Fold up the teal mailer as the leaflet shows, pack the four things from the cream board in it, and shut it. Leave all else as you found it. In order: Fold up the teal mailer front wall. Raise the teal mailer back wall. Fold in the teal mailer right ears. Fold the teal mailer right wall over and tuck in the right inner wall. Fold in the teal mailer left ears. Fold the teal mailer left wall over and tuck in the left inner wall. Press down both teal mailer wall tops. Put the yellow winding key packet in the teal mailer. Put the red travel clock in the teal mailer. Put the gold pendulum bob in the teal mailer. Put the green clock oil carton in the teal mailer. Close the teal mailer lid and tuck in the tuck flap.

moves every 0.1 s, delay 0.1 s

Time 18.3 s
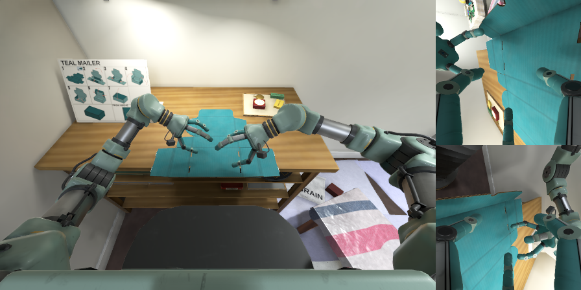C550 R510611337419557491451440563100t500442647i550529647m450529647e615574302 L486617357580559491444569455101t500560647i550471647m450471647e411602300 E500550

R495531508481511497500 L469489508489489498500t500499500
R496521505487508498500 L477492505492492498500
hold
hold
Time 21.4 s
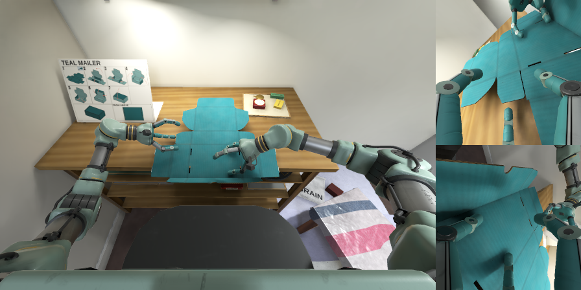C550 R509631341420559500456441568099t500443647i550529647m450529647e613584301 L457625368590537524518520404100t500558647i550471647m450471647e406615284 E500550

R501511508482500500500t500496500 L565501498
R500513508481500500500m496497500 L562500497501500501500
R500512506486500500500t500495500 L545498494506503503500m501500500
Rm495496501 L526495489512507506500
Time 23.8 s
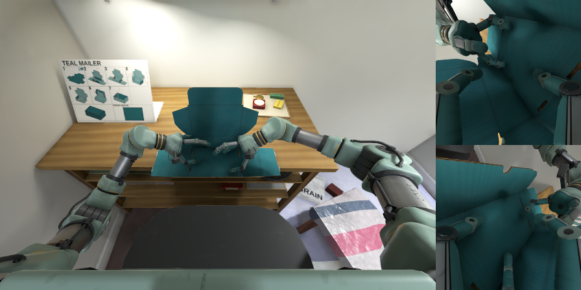C550 R509632344419557485455458579100t500443647i550529647m449529647e606585306 L483629354584550521476569431101t500554646i550471647m447464645e410621280 E500550

R535480503498506507500t500499500 Lt500509501m505505501
R551484503497508511500m482497494 Lt500512501m505506501
R562490502497509514500m497499498 Lt500514501m505507502
R566494502498509516500m510499503 Lt500516501
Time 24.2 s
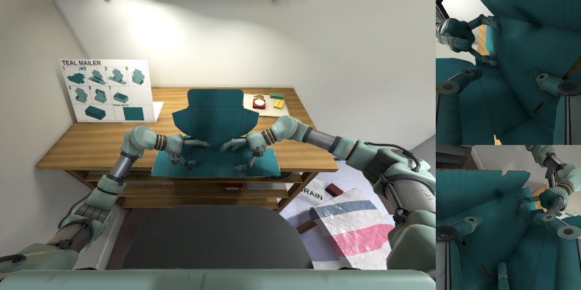C550 R517627345415552488462456582117t500442647i550529647m422528641e614584300 L483630353584550519476567430096t500549646i550471647m450466646e409621280 E500550

R567496503499509516500m524501506 Lt500517501m504508502
R563497503499509515500m524501505 Lt500519500m504508501
R545497502499507511500m518500503 Lt500520500
R524498501m509501501 Lt500521499m504507500
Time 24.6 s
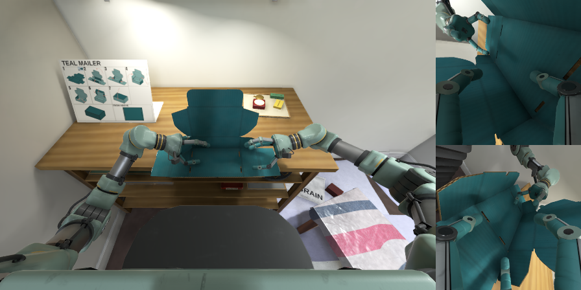C550 R539625346407536497479453586105t500442647i550529647m441528646e624587287 L483629353584550519476567430096t500551647i550471647m449469647e409621280 E500550

Lt500522499m504507500
R501499500 Lt500523498
Rm501500500 Lt500524498
Lt500525498
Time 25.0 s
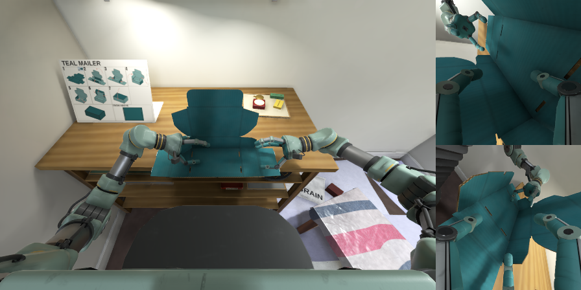C550 R545625346405531500484452586100t500442647i550529647m449529647e626587284 L483629354584550519476567430096t500552647i550471647m450471647e409621280 E500550

Lt500526497
Lt500527497
R499500500 Lt500528497
Lt500529496
Lt500530496m504504500
R499500500 Lt500530496
Lt500531495
L501513497
Lt500531495m504503500
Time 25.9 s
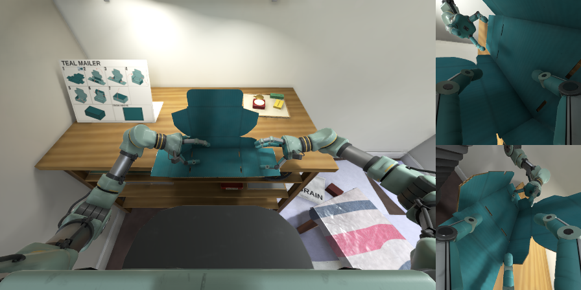C550 R544625346405531500484452587100t500442647i550529647m449529647e626588284 L483629354584550519476567430097t500554646i550471647m449472647e409621280 E500550

L501513496504500500500t500531495
L501514495507500500500m505502500
L501514494508500501500t500532495
hold
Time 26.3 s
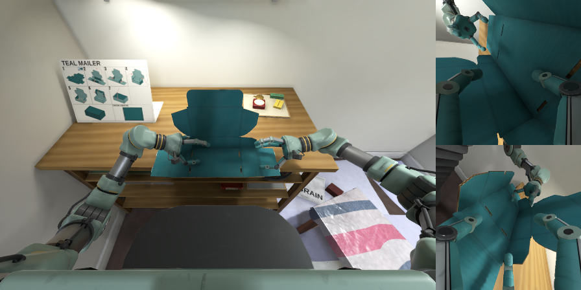C550 R544625346405531500484452587100t500442647i550529647m449529647e626588284 L483629354585549520476569432097t500554646i550471647m449473647e409621280 E500550

Lm505500501
hold
Lt500534494m506500500
Lm506500500
R501499501
R508500504 Lt500535494m506500500
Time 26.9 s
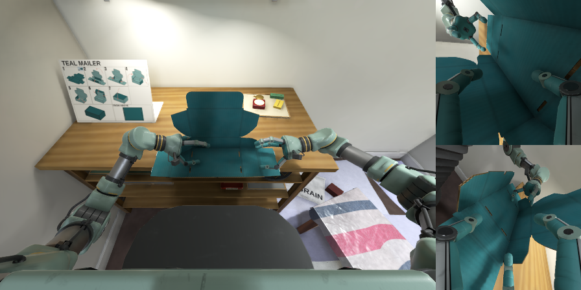C550 R544625346405531500484452587100t500442647i550529647m449529647e626588284 L483629353584549521476571433096t500553646i550471647m449472647e409622279 E500550

R514502510 L501515498
R513502526 Lt500536494
R506501539
R490499535
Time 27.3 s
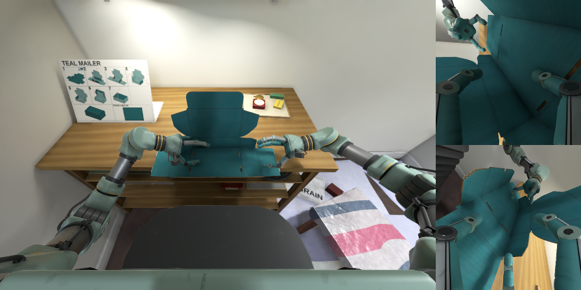C550 R548626350405531500484452587100t500442647i550529647m449529647e625588286 L483629353584549521476571433096t500553646i550471647m450471647e409622279 E500550

R476499517
R475499486 Lt500537493
R481499462500499500500 L501516497
R484499453500497500500 Lt500538493
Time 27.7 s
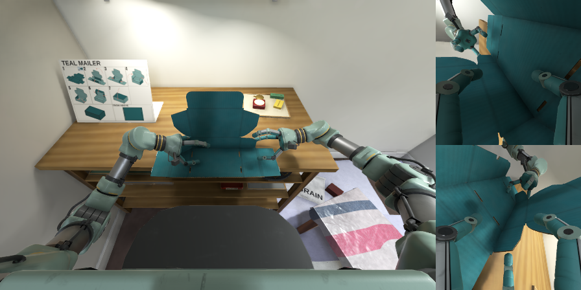C550 R543626357405531499484452586100t500442647i550529647m449529647e619589292 L483629353584549521476570433096t500553646i550471647m450471647e409622278 E500550

R480499457500494500500
R472499470500492500500m501499500
R472499482500492500500
R492499492500496500500m502498500 Lt500539492m504501500
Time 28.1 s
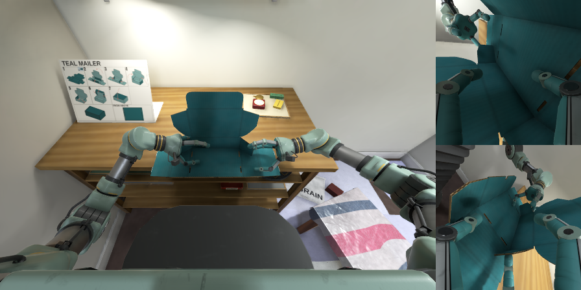C550 R537626343405531495480452585101t500442647i550529647m449530647e624589286 L483629353584549522476571433096t500553646i550471647m450471647e409622279 E500550

R520500499500502500500
R542500502500506500500
R549500501500508501500
R538502492500509501500 Lt500539492
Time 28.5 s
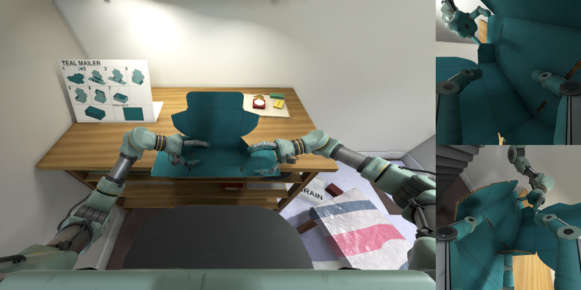C550 R539626341405531494479452585100t500442647i550529647m450529647e626588284 L483629353584549521476571433096t500553646i550471647m450471646e409622279 E500550

R522505480500508500500
R509507471499508500500m500501500
R502507469500508500500
R490506477500510500500 Lm503501501
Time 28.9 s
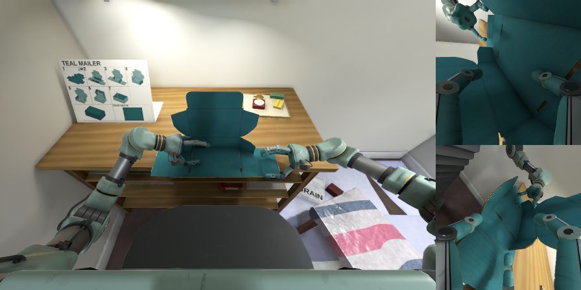C550 R549627337405531503488452587100t500442647i550529647m450529647e632586274 L483629353584549521476571433097t500553646i550471647m450471646e409622279 E500550

R480502490500512500500m499500500
R482494510500513500500
R490488526500512500500
R493486534500508500500
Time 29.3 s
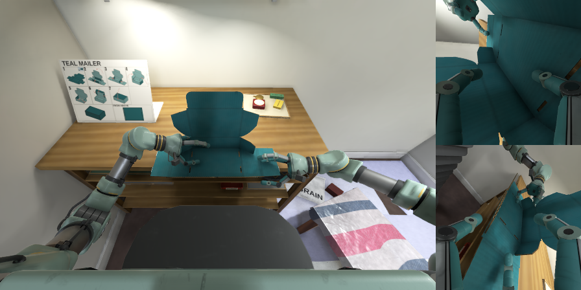C550 R545628333406531515499452588100t500442647i550529647m450529647e635586268 L483629354584549522476571434097t500553646i550471647m450471647e409622279 E500550

R490488534 Lt500540492
R483491530500500500500 Lm503502500
R479494524500497500500t500502500
R477498515500492500500
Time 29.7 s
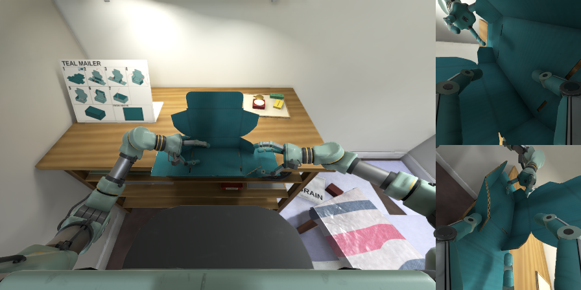C550 R542624344407531521505452588100t500441647i550529647m450529647e632586274 L483629354584549522476571434097t500553646i550471647m450471647e409622279 E500550

R479502506500489500500
R481504500500486500500
R480505498500486500500
R470503498500489500500
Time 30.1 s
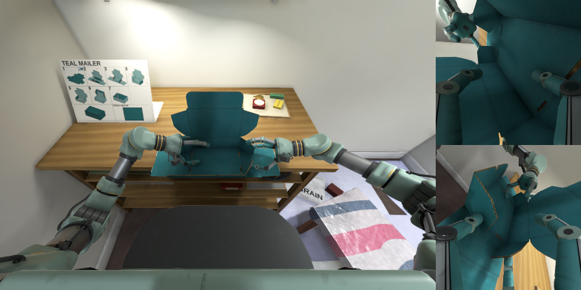C550 R536625347405531511495452588100t500442647i550529647m450529647e627589282 L483629353584549522476571434097t500554646i550471647m450471647e409622279 E500550

R459502499500493500500
R451500499500495500500
R450499499m501500500
R462499499500498500500t500500499 Lm503501500
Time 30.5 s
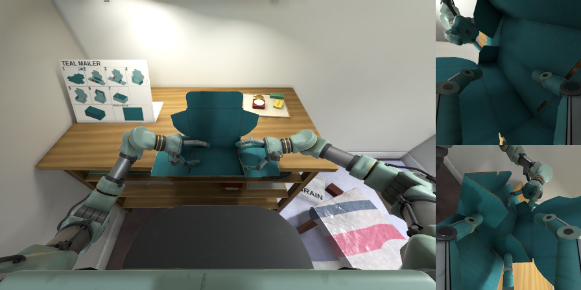C550 R525626346405531501486452587100t500442647i550529647m449529646e620591290 L483629353584549522476571434097t500554646i550471647m450471647e408622279 E500550

R478499500
hold
R500499500t500499500m501501500
R515499500
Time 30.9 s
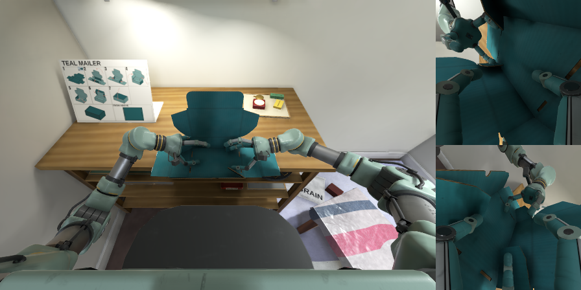C550 R516626346405531499484452586099t500443646i550529647m450528646e616592293 L483629353584549521476571434097t500554646i550471647m450471647e409622279 E500550

R530499500m501502501
R543498500t500499501
R547498500t500498501m499502501
R548498500m499501500
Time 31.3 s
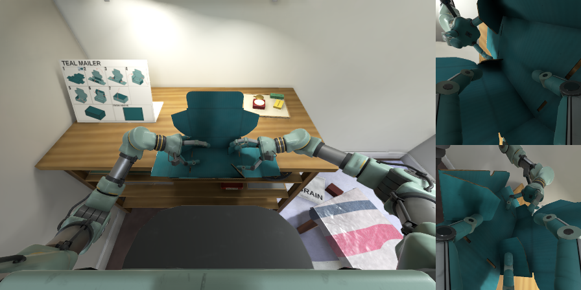C550 R523625346405531500484452587099t500442646i550529647m451529647e619591291 L483629353584549521476571434097t500554646i550471647m450471647e409622279 E500550

R545498500t500501500m499500499
R532498500t500501500m499499499
R517499500 Lm503502500
Lt500540491
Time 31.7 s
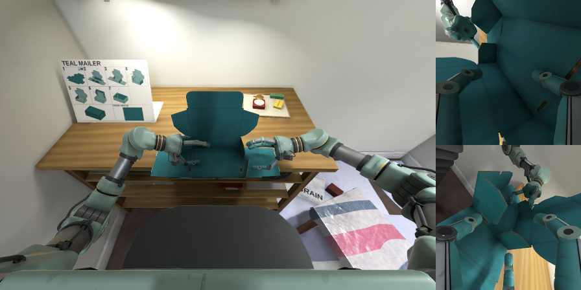C550 R538625346405531500484452586100t500442647i550529647m450530647e625588286 L483629353584549521476571434097t500554646i550471647m450471647e409622279 E500550

hold
hold
R508497491508499501500t500504500i497499500m504498500 L500516497
R516495483515499501500t500512500i490495500m511494500
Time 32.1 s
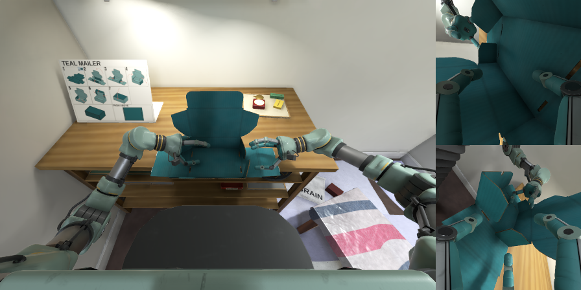C550 R539625346405531500484452586100t500442647i550529647m450529646e625587285 L483629353584549522476571434097t500554645i550471647m450471646e409622279 E500550

R524494475522499502500
R525493473524499502500t500508500i490494500m510494500 Lt500539492
R526495473524498502500i496498500m504497500
R525496474524498502500t500504500i496498500m503498500
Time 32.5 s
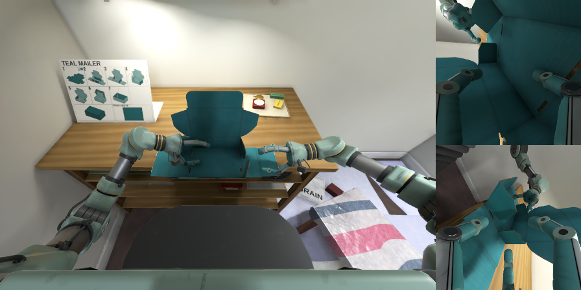C550 R547623338404528506485433572076t500454647i540523647m461523647e631586276 L483628353584549522476571434097t500554645i550471647m450471646e409622279 E500550

R525500476524498502500t500508499i491495498m509495499
R524502477524498501500t500502500i498499500m501500500 Lt500538493
R524505478524497501500i501500500 Lm504501501
R523506479524497500500
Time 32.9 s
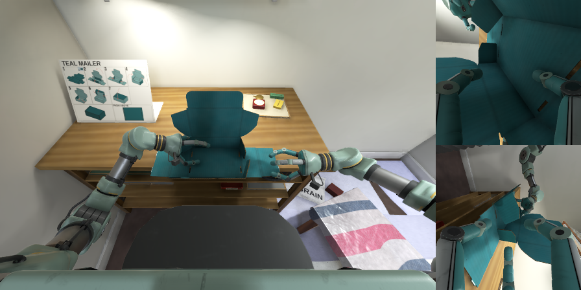C550 R556623330403524511485415551065t500459647i535520646m465520646e637584265 L483629354584549522476571434097t500554645i550471647m450471646e409622279 E500550

R519510482524497500500
R514515485524498500500 Lm504501500
R508520489524498500500 Lt500537493
R504523494523498499500
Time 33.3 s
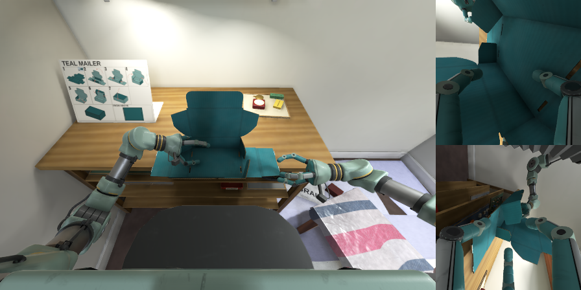C550 R562627325403520514484405525070t500457647i537521647m463522646e639584258 L483629354584549522476571434097t500554645i550471647m450471647e409622279 E500550

R498521509519499499500
R494514524514499499500
R490495526 Lt500537494
R489474519504500500500
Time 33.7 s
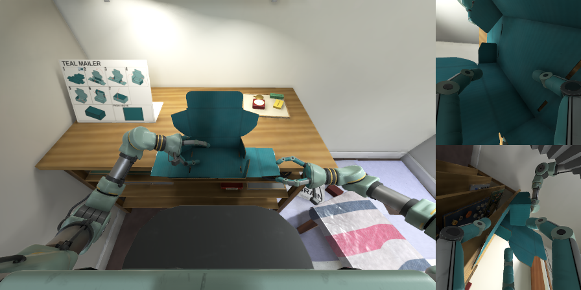C550 R562633328403517516483402505070t500457647i537521647m463522646e636590258 L483629354584549522476571434097t500554645i550471647m450471646e409622279 E500550

R487460510503500500500 Lt500536494
R484455506505499501500
R480456504509497501500
R475459502514495502500
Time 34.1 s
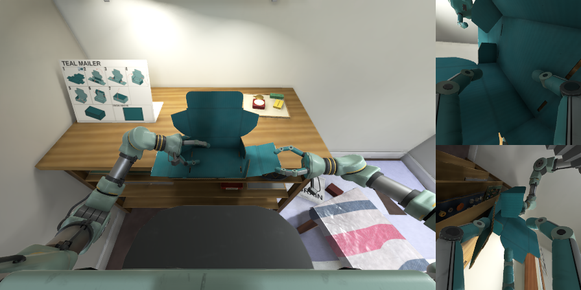C550 R557621332403516516483401500070t500456647i537521647m463522646e637588260 L483629354584549522476571434097t500554646i550471647m450471646e409622279 E500550

R471463500518494502500t500502499
R466467499521494503500
R463473497522494503500
R460478497522494503500
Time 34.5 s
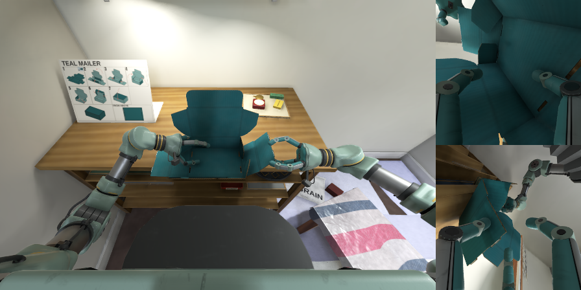C550 R548609332401511513486403479070t500457646i537521647m463522646e636588263 L483629354584549521476571434098t500554646i550471647m449470646e408621279 E500550

R458485496521495503500
R457491497520496504500t500500501 Lm504502501
R460498497517497504500
R466503497514498503500
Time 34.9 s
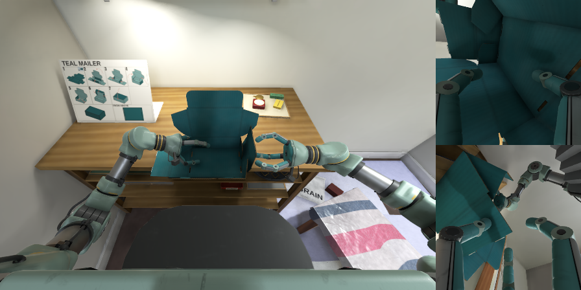C550 R535605331400505509492411455069t500458646i537521647m463522646e632593267 L483629354584549521476571434097t500554646i550471647m449470646e409622279 E500550

R481511496513495501500
R497518496513491499500t500498500 Lm504503501
R508524495514488497500
R511527495514488497500t500496501
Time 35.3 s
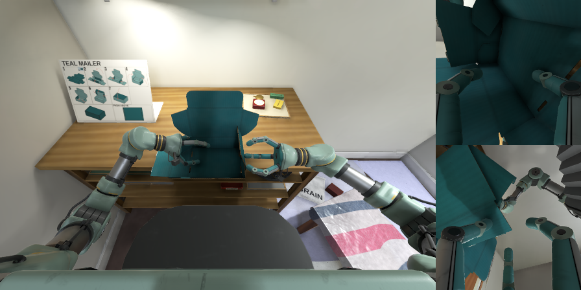C550 R530608329400503503496419441068t500460646i537521647m463522647e627599269 L483629354584549522476571434097t500554646i550471647m449471647e409622279 E500550

R508530495512491497500t500495501
R504533496511495498500
R502534496509498498500t500497500 Lm505503500
R500532497509500499500t500499500
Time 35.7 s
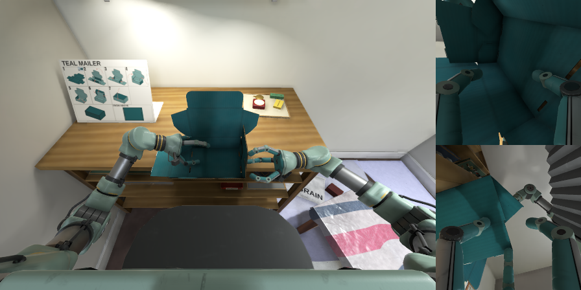C550 R532618328400506494500428430071t500456647i537521647m463522646e625602271 L483629353584549522476571434097t500554646i550471647m450471647e409622279 E500550

R498524497507506500500t500501500
R496515497504513501500t500502500 Lm504502500
R495508496502519502500m501499500
R494504496501522503500
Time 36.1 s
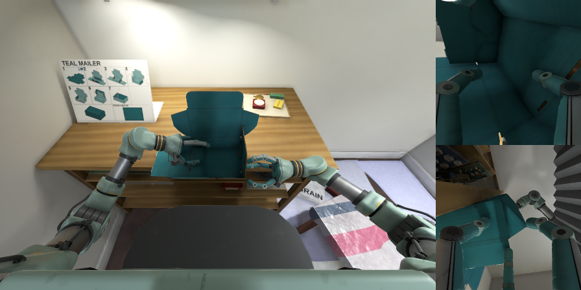C550 R532626327400505502495434425071t500456647i537521647m462522646e623606267 L483629353584549522476571434097t500554646i550471647m450471647e409622279 E500550

R493502496501523503500
R493502496501522503500
R495501497501516502500
Lm503502500
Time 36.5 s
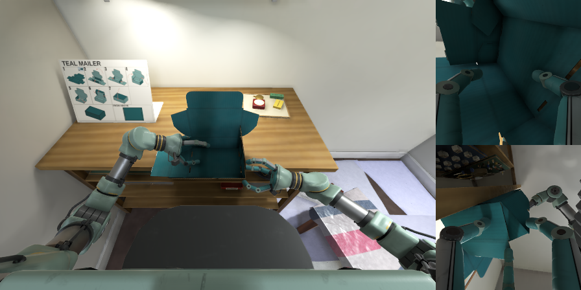C550 R530627326404501527478434428071t500457647i537521647m462522646e624610255 L483629354584549522476571434097t500554646i550471647m450471647e409622279 E500550

Rm502498500
hold
hold
R496494508498500493500
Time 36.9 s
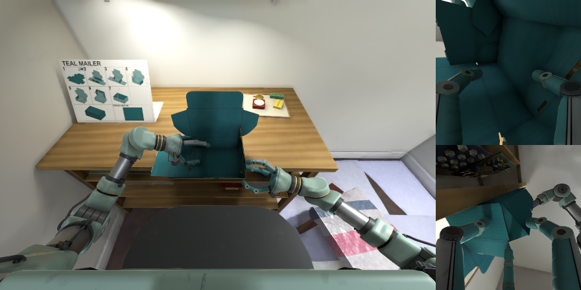C550 R530627326405501532475435429071t500457647i537521647m462522647e624612251 L483629354584549522476571434097t500554646i550471647m450471647e409622279 E500550

R495488516497500486500m503497500
R494484523496500480500
R493483523496499478500e521445553
R493486519495499477500i499500500m500498501
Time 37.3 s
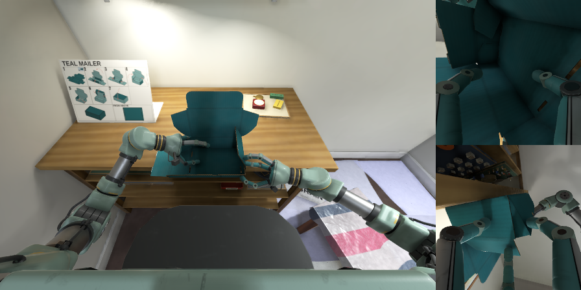C550 R528624331406515531466437430070t500457647i538522647m464521646e628604259 L483629354584549522476571434097t500554646i550471647m450471647e408622279 E500550

R494489513495498477500i498500500m500499501e511443549
R495493508495498477500m499500501e506449543
R495495505495498476500i496500500e500458538
R495496504494498476500i495499500e494466536
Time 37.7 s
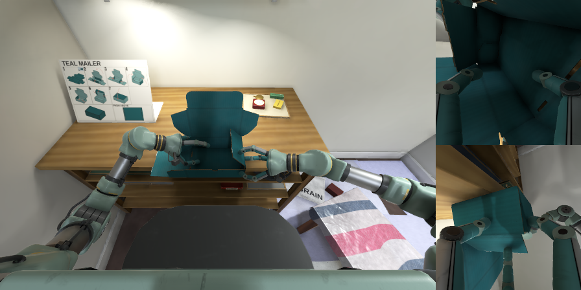C550 R527622334412539527453443432071t500457647i540522647m464520647e632586274 L483628354584549522476571434097t500554646i550471647m450471647e409621279 E500550

R494497504494498475500i494499500
R494498504494498475500m499501500
R494498504495498475500i493498499m499502500
R495498504495498475500
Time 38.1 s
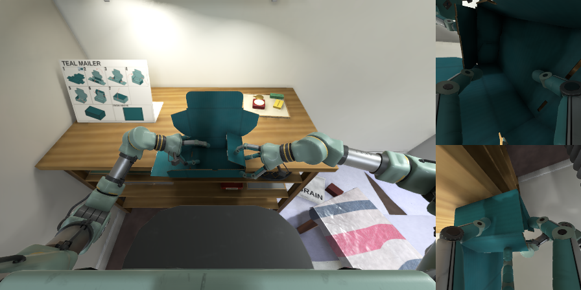C550 R525622335425563522441453434071t500457647i540523647m464520647e630577285 L483628354584549522476571434097t500554646i550471647m450471647e409622279 E500550

R495499504495497475500
R495499504494497475500i493497499m499501501
R495500503494497475500m499501500
R495500503494498476500i494496499
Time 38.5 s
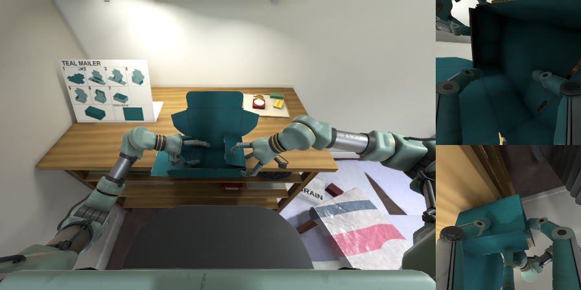C550 R524622335444582515433466434071t500457647i537523647m463522647e622570297 L483628354584549522476571434097t500554646i550471647m450471647e409622279 E500550

R495501503495498476500i495496499
R496502503495497475500 Lm502501501
R496502502495497475500e455469536
R497503502494496476500i497496499
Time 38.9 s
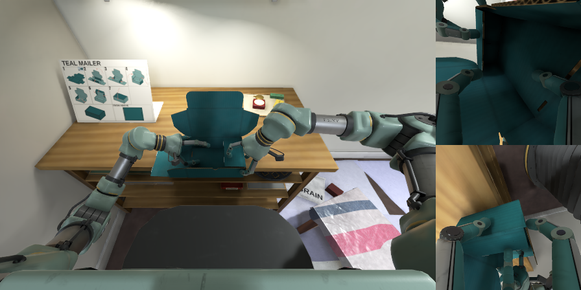C550 R524623335468594509428481433070t500457647i535522646m462522646e611563309 L483628354584549522476571434097t500554646i550471647m450471647e409622279 E500550

R498503502495495477500
R500503502496491481500i499496500 Lm503502500
R502503501498486485500
R504503501499483489500i500496500m501500501
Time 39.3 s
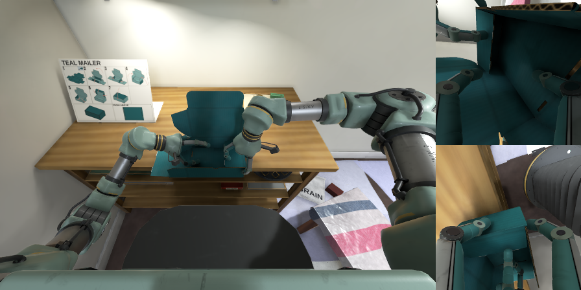C550 R524624335491600502430495429070t500457647i535522646m462522646e597554319 L483628353585549522476571434097t500554646i550471647m450471647e409622279 E500550

R505503501499482492500
R504503504499485495500i500496500
R504504507i501495500m503500500
R503504511500495499500i500494500m504500500 Lm503502500
